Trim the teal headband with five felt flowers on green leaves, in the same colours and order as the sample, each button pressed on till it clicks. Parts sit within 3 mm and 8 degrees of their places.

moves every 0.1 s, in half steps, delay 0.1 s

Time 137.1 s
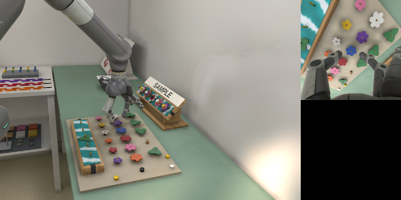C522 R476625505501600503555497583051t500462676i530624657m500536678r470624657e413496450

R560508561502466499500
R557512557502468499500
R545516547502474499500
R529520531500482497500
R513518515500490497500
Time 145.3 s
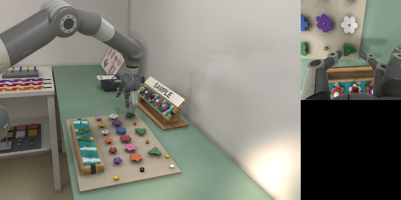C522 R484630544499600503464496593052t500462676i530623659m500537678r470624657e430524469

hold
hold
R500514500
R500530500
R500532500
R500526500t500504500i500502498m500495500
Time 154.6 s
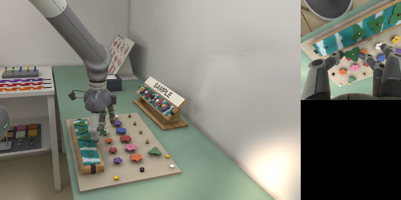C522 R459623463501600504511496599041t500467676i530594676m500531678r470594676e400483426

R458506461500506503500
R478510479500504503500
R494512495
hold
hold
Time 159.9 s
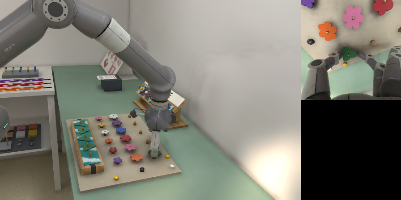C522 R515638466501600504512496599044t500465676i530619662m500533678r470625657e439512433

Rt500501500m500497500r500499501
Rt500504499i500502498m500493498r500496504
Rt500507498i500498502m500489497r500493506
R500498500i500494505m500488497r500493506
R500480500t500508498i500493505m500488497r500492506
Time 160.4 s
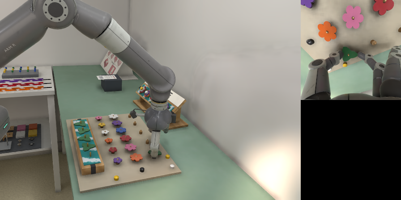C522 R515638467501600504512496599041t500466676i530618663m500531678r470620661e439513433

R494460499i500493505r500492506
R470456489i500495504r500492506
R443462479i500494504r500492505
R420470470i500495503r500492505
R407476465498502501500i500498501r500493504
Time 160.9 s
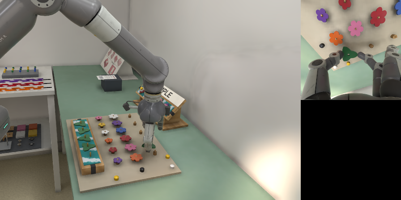C522 R506629463501600504512496599041t500467676i530607671m500531678r470608670e432505430

R401480464r500492504
R401482464500502503500
R400484463r500494503
R399486464500502503500r500494503
R399488464
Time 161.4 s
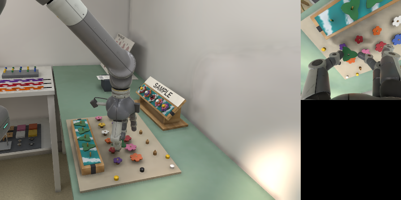C522 R479624453501600504514496599041t500467676i530602674m500531678r470599675e412489424

R403492466500502503500
R420498470
R443504479
R470510489
R490512497
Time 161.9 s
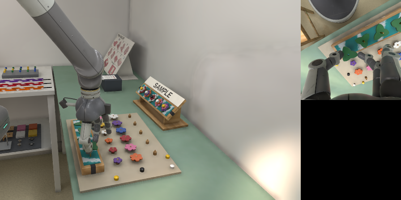C522 R458623445501600504515496599041t500467676i530602674m500531678r470595676e395481420

hold
R500504500
hold
hold
hold
R502510499500502500500
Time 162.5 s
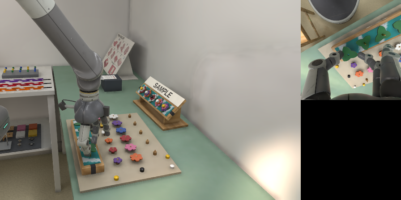C522 R457624445500600503515497599041t500467676i530602674m500531678r470595676e396481420

R503520500
R503520500
R500514500t500506499i500504497m500491498
R499510498t500502500i500502499m500497500
R500506500t500499500i500501500m500501500
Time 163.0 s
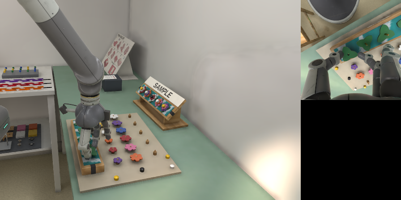C522 R458628445500600503516497599041t500466676i530602674m500531678r470595676e399483421

Rt500498500m500502500
Rt500497500m500503500
Rt500496500i500499500m500503500
Rt500497500i500505497r500507497
Ri500514491m500502500r500517491
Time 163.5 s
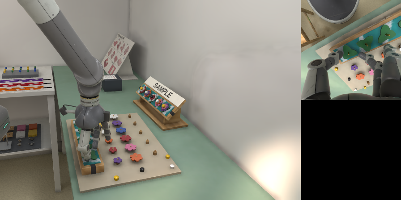C522 R458629445500600503516497599047t500463676i530602674m500534678r470595676e400483421

Rt500501500i500522484m500499500r500528481
R503490500t500504499i500515488m500494499r500521485
R514480502t500502500i500510491m500498500r500514489
R539480507500502500500t500503499i500504496m500495499r500505496
R565488513500506500500t500500501m500501500r500502498
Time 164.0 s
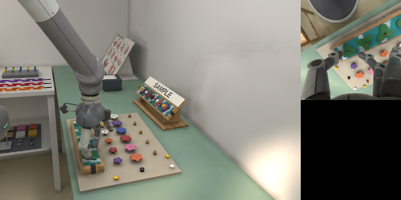C522 R459627445500600503516497599045t500464676i530619662m500532678r470622659e399482421

R589498518500506500500
R603502521500506500500r500501499
R607506520500506500500
R604510520500506497500t500500499
R585514516500506497500
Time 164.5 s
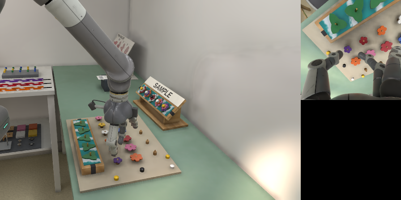C522 R483626450500600503521497598045t500464676i530619662m500533678r470625657e415490423

R561516513
R532516507
R508514501
R499508498
hold
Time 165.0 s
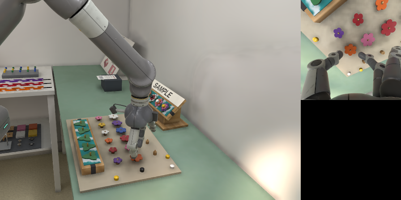C522 R497630453500600503524497597045t500464675i530619662m500533678r470625657e425498425

R500502500
hold
hold
R498514501
R498528501
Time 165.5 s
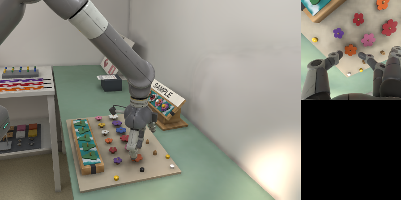C522 R497631453501600503524496597045t500464675i530619662m500533678r470625657e425498425

R500532500
R502526499t500503500i500505495m500496500
R499516498t500504500
R499508498m500496500
Rt500504500m500496500
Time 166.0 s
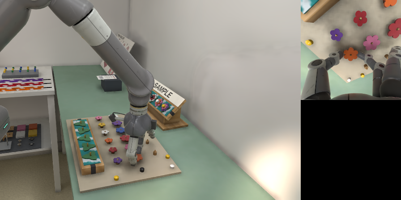C522 R497638453501600503524497597040t500467675i530619662m500530678r470625657e429501426

Rt500504500m500500501
Rt500501500m500498500
Rt500502499i500504497m500493498r500496503
R500498500t500505499i500499501m500488497r500493506
R500482500i500495504m500489497r500493506e489492505
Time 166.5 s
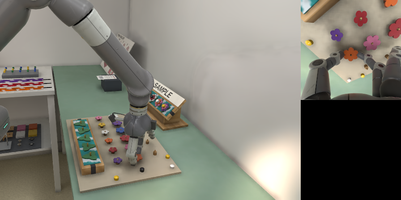C522 R497638453501600503524496597037t500468675i530620661m500528678r470623658e429501426

R497464502500502500500t500507498i500491507m500489497r500492506
R478458513500506500500t500507498i500491506r500492506
R456462528500510500500t500508498i500493505r500492506
R436472540500514500500i500493504m500489497r500492505
R423478547500516500500i500492505r500492505
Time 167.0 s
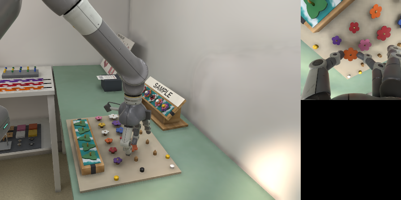C522 R490629457502600503529496596035t500469675i530610669m500527678r470611667e422495428

R417482549498518501500i500494503r500492505
R416484551500518503500i500494503r500492505
R418486550501518502500r500492504
R420488549501518502500i500495502r500495502
R417488549501516502500i500495502r500497501
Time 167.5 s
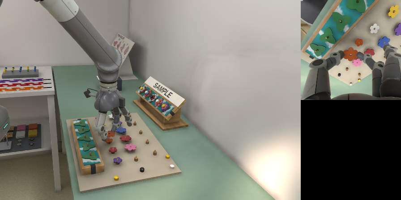C522 R467624471502600503545496589035t500469675i530601674m500527678r470599675e406487432

R416490551498516501500i500495502r500497501
R416492551498518501500
R420494549501516502500
R434498539501514502500
R452504529501510502500
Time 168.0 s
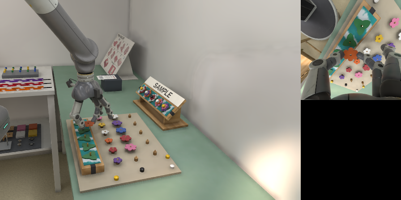C522 R445622484503600503559496581035t500469675i530595676m500527678r470595676e393483435

R475510517
R493512505
R500508497
hold
hold
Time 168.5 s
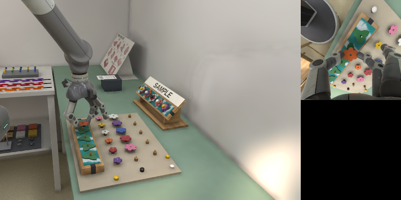C522 R440624487502600503562496579035t500469675i530595676m500527678r470595676e392483437

R500500500
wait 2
R500512500500502500500
R500524500
R500524500
R500516500t500506499m500491498
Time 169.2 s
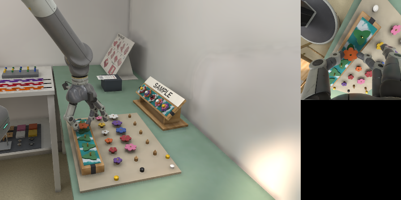C522 R440628487502600503562497578035t500469675i530595676m500527678r470595676e394483438

R500510500t500502499m500497499
R500506500t500499500m500501500
Rt500498500m500502500
Rt500497500m500503500
Rt500497500
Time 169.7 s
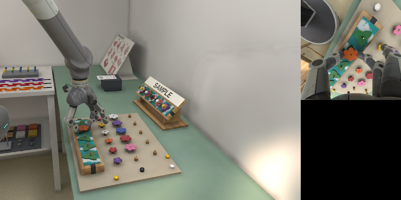C522 R440630487502600503562496578039t500467675i530595676m500530678r470595676e396484439

R500500500i500502499m500503500r500502499
R500498500t500499500i500515492r500515492
R501488502i500517491m500502500r500517491
R503476505500496500500i500516490r500516490
R512474524500490500500i500515489r500515489
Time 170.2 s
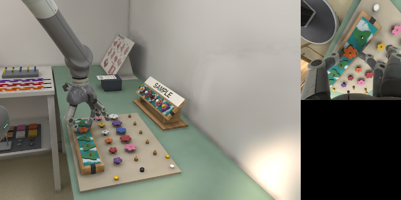C522 R441628487502600503562496579044t500465675i530609669m500533678r470609669e395484439

R525478546500484500500t500499500i500513490r500513490
R536484568498480501500i500509493
R542490581498476501500i500505496r500505496
R545494585500476500500
R545498585502476499500
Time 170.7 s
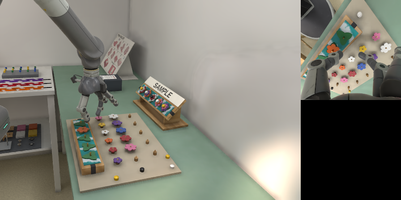C522 R449623504501600503547497588045t500464675i530624658m500533678r470624658e400487444

R544504584502474499500
R544508584502474499500
R544512584502476499500
R544516579502476499500
R534522562502480499500
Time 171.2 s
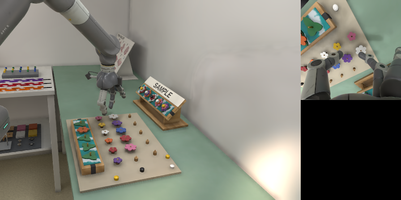C522 R461625527500600503524497597046t500464675i530625657m500533678r470624657e412499457

R522526541502486499500
R509522520502492499500
R503514505
R502506499
hold
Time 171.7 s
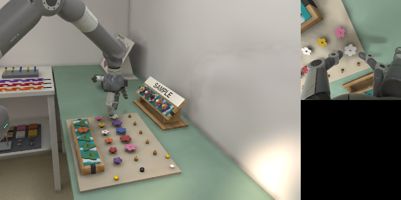C522 R465630535500600503515497599046t500464675i530625657m500533678r470624657e419508464

R499502498
hold
hold
hold
R501514502
R501528502
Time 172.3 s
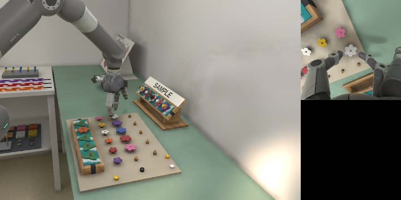C522 R465631535500600503515497599046t500464675i530625657m500533678r470624657e419508463

R500532500
R500524500t500503500m500496500
R500516500t500504500m500495500
R502510499m500495500
Rt500504500m500495500
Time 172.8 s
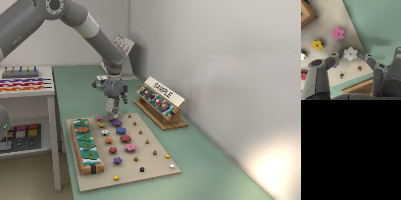C522 R465637535500600503515497599041t500466675i530625657m500531678r470624657e421511465

Rt500504500m500499500
Rt500501500i500499501m500496499r500499501
Rt500504499i500494505m500491497r500495504
R500496500t500506498i500493506m500487496r500493506
R500480500i500492506r500492506
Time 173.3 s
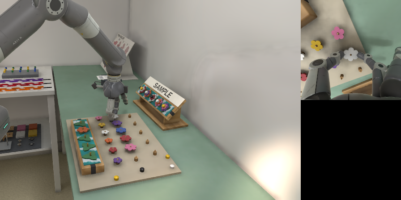C522 R465638535500600503515497599037t500468676i530623658m500528678r470623658e421511465

R498464497t500508498i500492506m500488497r500492506
R490458475500506500500i500492506r500492506
R484464450500512500500i500492505r500492505
R478470427500518500500i500492505r500492505
R473478414500522500500i500492505r500492505
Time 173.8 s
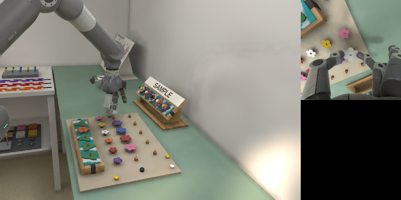C522 R464630530501600504519496598035t500469675i530611668m500527678r470611668e417504460

R470482409500522500500i500492505r500492505
R470484409498522501500i500492505r500492505
R472486407498522501500
R472488407498522501500
R472488407498522501500
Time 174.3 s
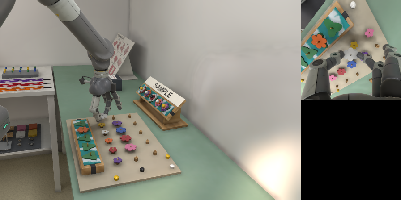C522 R456625505502600504539496592035t500469675i530599675m500527678r470600675e406491446

R472488407498522501500
R470490409498522501500
R471494410498520501500
R477500426498516501500
R483504448498512501500
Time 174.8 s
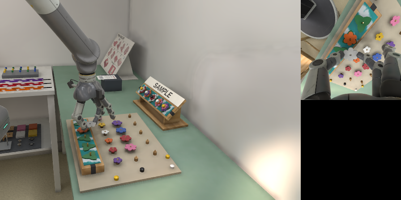C522 R448622479503600503558496582035t500469675i530598675m500527678r470598675e394482433

R493510473498508501500
R499512491
hold
R500502500
hold
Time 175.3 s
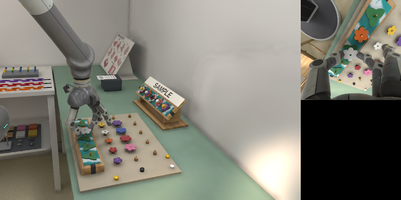C522 R446624472503600503563496578035t500469675i530598675m500527678r470598675e392481431

hold
hold
R500514503
R500524503
R500524503
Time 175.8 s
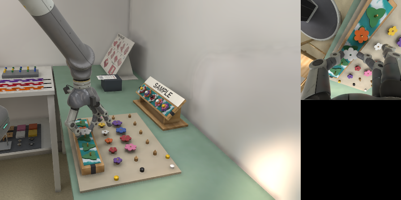C522 R446626472503600503563496578035t500469675i530598675m500527678r470598675e393482431

R498518501t500506499m500492498
R499510498t500502499m500497499
R500506500t500499500m500501500
Rt500498500m500502500
Rt500497500m500503500
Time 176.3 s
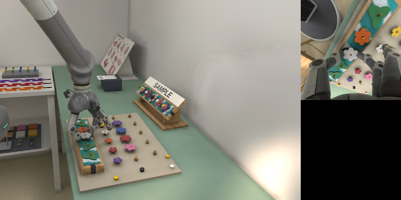C522 R446630473503600503563496578038t500468676i530598675m500529678r470598675e396483433

Rt500497500
Rt500497500
Rt500499500i500513492m500503500r500513492
Ri500516490r500516490
R502490499i500516490r500516490
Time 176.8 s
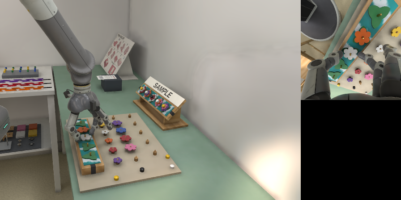C522 R446630473503600503563496578044t500465676i530604672m500532678r470604672e396483433

R508480501500502500500i500515489r500515489
R526478509500508500500i500511491r500511491
R549482517500514500500i500508493
R571488524501518502500r500504496
R580492527500520500500
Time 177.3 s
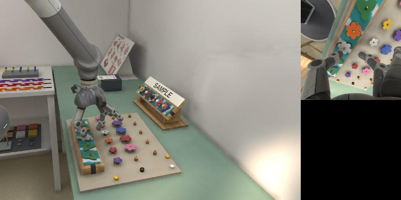C522 R454625475503600503568496573045t500465676i530623658m500533678r470623659e396483433

R584496526500522500500
R584500529500522500500e547530535
R583506527500522500500
R578512528499522498500
R563520520500518497500
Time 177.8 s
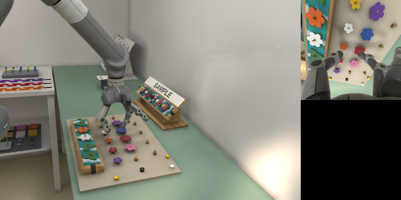C522 R476625483502600502582498557045t500465676i530624657m500533678r470624657e410491441

R541524513502512499500
R519520506502506499500
R506514501
hold
R497502500
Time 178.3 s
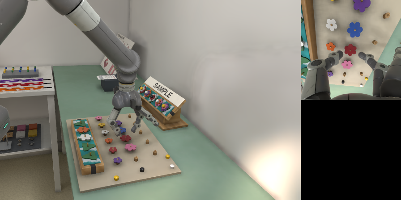C522 R484630486502600502586497550045t500465676i530624657m500534678r470624657e418498446

hold
hold
R500500500
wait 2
R500516500
R502530499
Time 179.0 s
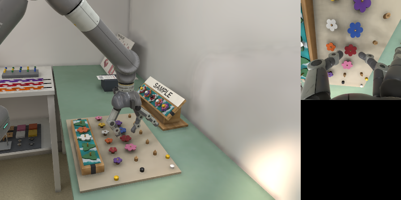C522 R484631486503600502586497550045t500465676i530624657m500534678r470624657e417497446

R502534499
R500526500t500504500m500496500
R497516500m500495500
R500508500t500504500m500495500
Rt500504500m500495500
